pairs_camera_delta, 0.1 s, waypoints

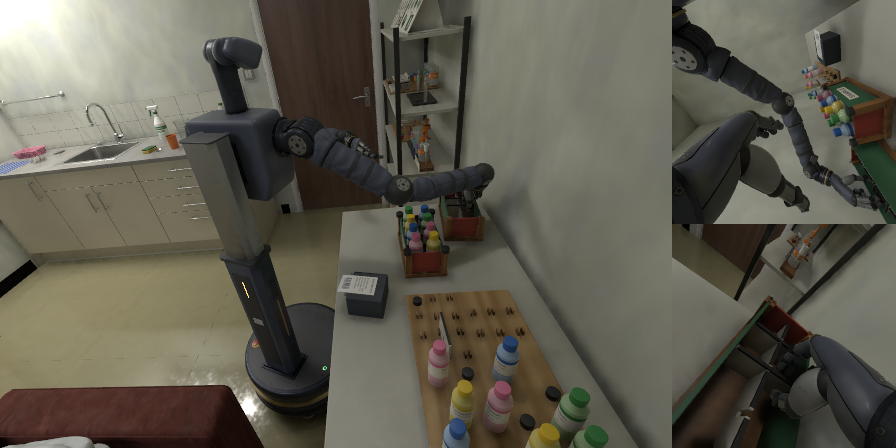R 521 -71 1261, 16 81 57, 14 -59 79, 28, tips 15 26 124, 24 69 126, 6 68 125, -10 41 62, -22 39 57. L 162 -259 1284, 88 38 -28, 43 -38 82, 96, tips 15 12 123, 21 -106 124, 4 -106 125, -13 -107 122, -28 -104 102. Base. Camera 1572, -13 -83 -54

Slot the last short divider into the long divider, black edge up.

R: position x=-2 y=-13 z=-8 rotation rx=+0.0 ry=+0.2 rz=+0.6 grip=+1 thumb thumb_x=+0 thumb_y=-1 thumb_z=+0 index index_x=+0 index_y=+0 index_z=+0 middle middle_x=+0 middle_y=+1 middle_z=+0 ring ring_x=+0 ring_y=-1 ring_z=+3 little little_x=+0 little_y=+0 little_z=+2 | L: position x=+0 y=+0 z=+0 rotation rx=+0.0 ry=-0.7 rz=-0.3 | base forward=+0 left=+0 turn_left=+0.0
